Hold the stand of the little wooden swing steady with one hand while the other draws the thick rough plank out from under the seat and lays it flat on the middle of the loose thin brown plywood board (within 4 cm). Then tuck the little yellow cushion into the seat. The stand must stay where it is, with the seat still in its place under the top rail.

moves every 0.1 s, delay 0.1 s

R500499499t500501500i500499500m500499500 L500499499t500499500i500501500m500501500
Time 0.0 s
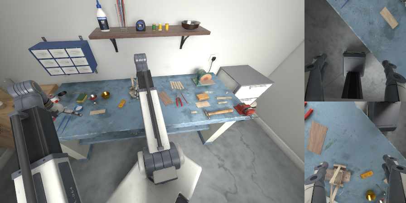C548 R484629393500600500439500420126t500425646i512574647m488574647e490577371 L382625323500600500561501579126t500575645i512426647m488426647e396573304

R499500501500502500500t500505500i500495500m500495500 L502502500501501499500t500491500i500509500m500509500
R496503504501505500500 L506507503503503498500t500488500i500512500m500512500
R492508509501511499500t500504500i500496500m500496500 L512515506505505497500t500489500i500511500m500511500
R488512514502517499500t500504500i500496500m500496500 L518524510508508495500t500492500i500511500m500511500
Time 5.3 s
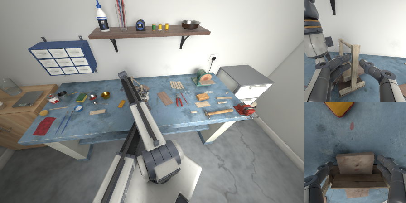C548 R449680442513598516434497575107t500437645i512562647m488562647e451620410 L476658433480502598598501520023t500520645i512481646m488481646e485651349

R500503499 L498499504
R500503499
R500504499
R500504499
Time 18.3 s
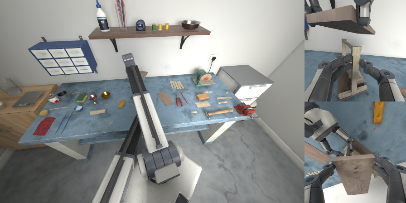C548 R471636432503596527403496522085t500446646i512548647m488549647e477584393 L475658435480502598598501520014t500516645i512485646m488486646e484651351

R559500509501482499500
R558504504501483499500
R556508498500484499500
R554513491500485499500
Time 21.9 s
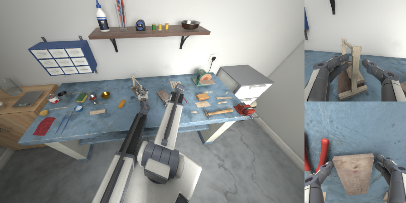C548 R542682412484595526410496457102t500439646i512558647m488558647e544622373 L475658435480502598598501520034t500526645i512475646m488475646e484651351

Lm500499500
Lm500499500
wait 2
R501494500 L502499492t500502500i500498500m500498500
R500489500500501500500 L504499485
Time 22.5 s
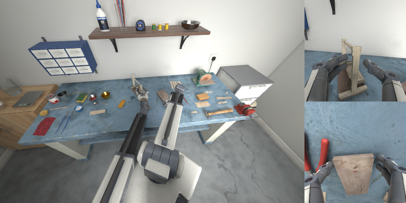C548 R542681412484595526410496457102t500439646i512559647m488559647e544622373 L475658434480502598598501520037t500528645i512474646m488474646e484651350

R495483499500502500500 L504498475i500498500
R487479499500502500500t500505500i500497500m500497500 L499497466
R475478499500504500500t500513500i500489500m500489500 L487495456499499500500
R463479498500506500500i500489500m500489500 L475492449498499501500
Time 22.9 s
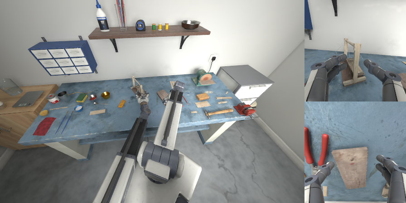C548 R534673412485595526408496462087t500448646i512552647m488552647e539615372 L473657418479503598598501521040t500529645i512472647m488472647e483650336

R452482498500507500500i500489500m500489500 L466491448498498501500
R446484498500508501500t500504500i500489500m500489500 L461490451499497501500
R443486498500509501500t500503500i500490500m500495500 L456488456499495500500
R443486497500509501500t500505500i500495500m500495500 L452486459500494500500
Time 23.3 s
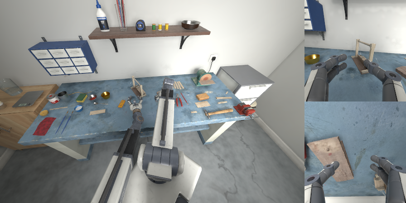C548 R515667411488596527404496472071t500453646i512541647m488542647e520610370 L458653399475504597597502525040t500529645i512472647m488472647e471645316

R443486497501509501500t500508500i500497500m500496500 L448485462500493500500
R443487497501509501500t500503500i500495500m500494500 L445485464500492499500
R443489498500509501500t500502500i500499500m500498500 L444485466500491499500
R443493498500509501500t500505499i500496499m500496499 L443486468501491500500
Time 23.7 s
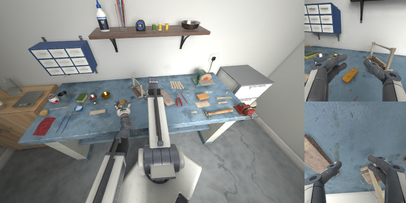C548 R490662410491595529401496486062t500458646i512537647m488538647e499607368 L435648384465505594594502535040t500529645i512472647m488472647e457639302

R442499497501509501500t500503500i500501500m500501500 L444489471501491500500
R442503497501509501500m500501500 L444490474501491500500
R443506497501509501500 L445491476500490499500
R443508497501509502500 L446491477500490499500
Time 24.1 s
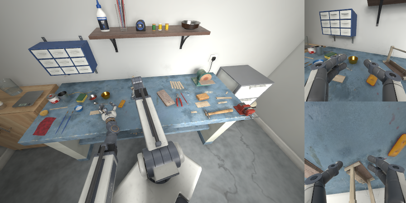C548 R463664409496595531400495501059t500461646i512538647m488538647e478608368 L408643371452505587587501548040t500529645i512472647m488472647e444635294

R442508497501509502500 L454492479501492500500
R443508498501509501500 L463494483501493500500
R445510498501508501500 L473496488501495500500
R450511497501508502500 L483497492500496500500
